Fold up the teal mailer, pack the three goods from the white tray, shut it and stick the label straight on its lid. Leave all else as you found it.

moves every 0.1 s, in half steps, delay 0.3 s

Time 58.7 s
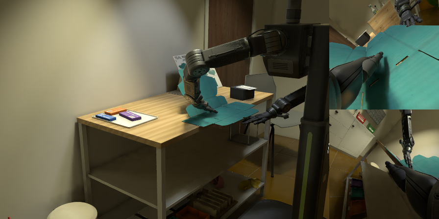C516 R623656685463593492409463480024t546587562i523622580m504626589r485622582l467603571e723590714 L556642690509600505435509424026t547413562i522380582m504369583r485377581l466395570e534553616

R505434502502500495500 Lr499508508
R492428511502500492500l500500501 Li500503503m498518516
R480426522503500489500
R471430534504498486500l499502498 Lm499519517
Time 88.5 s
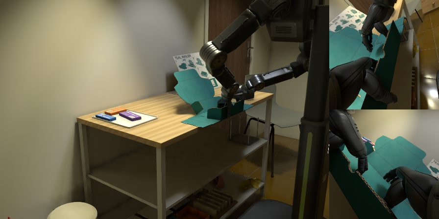C516 R590628712468595499411471536070t513499605i518582605m504582606r489582602l477582589e694566710 L581633685500600493509493401067t513500604i517420605m503421604r490419602l476419590e551544613

R533496587511500508500t500498499 Lm500481499
R551496586515502508500
R560498577t499499500 Li500502500
R552500563500502491500 Lt499499500m501484500
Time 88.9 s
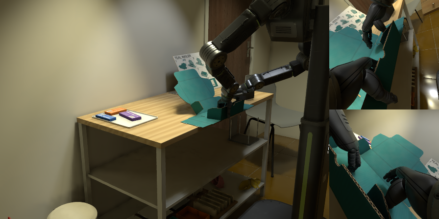C516 R591628720467595500412469535071t513498605i518582605m504582606r489582602l477582589e694565714 L581633685500600494509494401069t513502604i517420606m503420605r490419602l476419590e551544613

R539504556487500480500 Lm501486500
R531508554475500470500 Lm501489500
R529510553470500466500 Lm500490501
R529510553467500464500 Lm500491501
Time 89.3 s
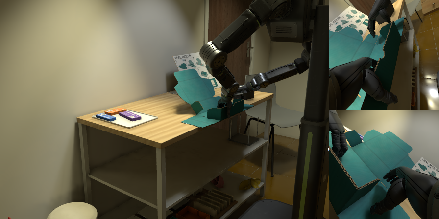C516 R601627732467594505412467535073t513496604i518582605m504582606r489582602l477582589e702561717 L581633685500600494509494401071t513501604i517421605m503415604r490419602l476419590e551544613

R530510552468500463500 Lm500491501
R530510552467500464500 Li500501500m500492501
R530510552467500464500e439422590 Lm500493502
R529510553468500465500
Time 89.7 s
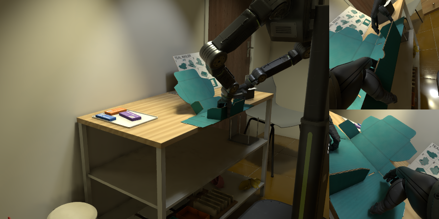C516 R606628740485598488408490538073t513496604i518582605m504582606r489582602l477582589e699551737 L581633686500600494509494401070t512501604i518421605m503416605r490419602l476419590e551544613

R530508554469500464500 Lt501500500i500500501m500494502
R524508548474500469500 Li500499500m500495502
R515504540479500475500
R493508538487500484500e457492509 Lm500496503
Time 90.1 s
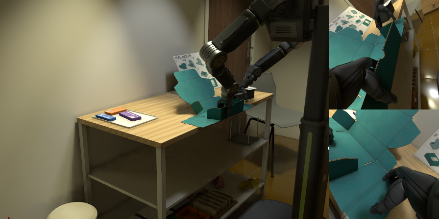C516 R612630747505595470409517537073t513497604i518582605m504582606r489582602l477582589e690539753 L581633686500600494509494401069t512501604i518422605m503417605r490419602l476419590e551544613

R469512544m498500500r498501501e447506499 Li500499500m500497503
R438514554r496503501 Lt500499501i500499500m500498503
R416514555m497504500r495507500 Lm500499503
R408516520m498507500r495512500 L496522497t499498501m500497502r500502500
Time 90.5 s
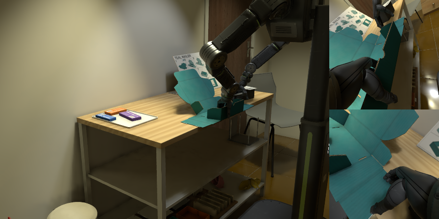C516 R614630754516590460411531535071t512497604i518582605m505579605r493578602l477582589e682533758 L581633686500600494508494401070t513501604i518421605m503416605r490419602l476419590e551544613

R415516478m499505500r497511499 Lt500492500i500503500m500500501r500504500l501503501
R431518449r497513499 Lt500484500i500508501m500503500
R452518442m500507500r498515499 Lt501476499i500512501m500506501
R479510448r499517499 Lt500484499i500510501m500505501
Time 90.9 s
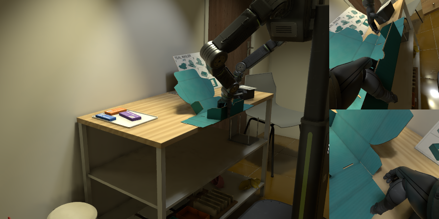C516 R602630761516590459412532535071t512496604i518582605m503578605r489573603l477582589e670536756 L581633686499600494508494401069t513500605i518420605m503417605r490420602l476420590e551544613

R504500457497498499500m501509500r499518498e507490510 Lt500492498i500512499m500509500r500502500l500501501
R523486454503498501500m501508501r500518498e532478521 Lt499497498m500510500r500508500l500507501
R535474442509500504500r501516498 Lt499499499i500510500m500508501r500509500l500508501
R528464426516502509500m501498500 Lt499500500i500508501l500506500
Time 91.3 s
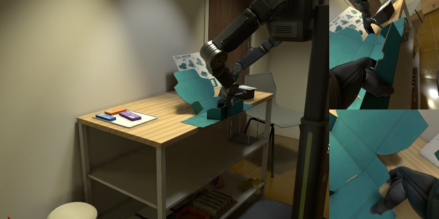C516 R594630754515591461412531536072t512496604i518582605m502581605r487576602l476582589e664537755 L581633686500600494508494401050t514484605i517423606m503418605r490423602l477422591e551544614

R517462414525502516500i500499500m500495500r502495501 Lt499500500i500506501m500505501
R493470413529504520500r501490502 Lt499501500
R475482416532504521500r501490502 Li500505500
R455494426527506520500 Lt499502500m500505501
